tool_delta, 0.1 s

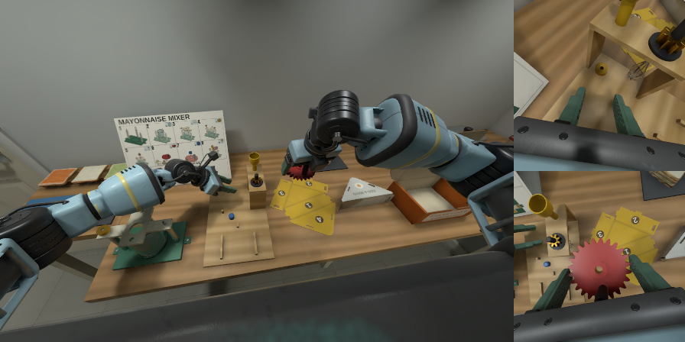R 126 337 362, -9 93 37, 97 -1 24, 89. L -102 507 441, 63 71 32, 47 -1 -88, 43. Base. Head -8 44. Camera 581, 0 70 72, 100 0 0

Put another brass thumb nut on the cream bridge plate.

R484531489500499499489 L503498538500502501500 E500500
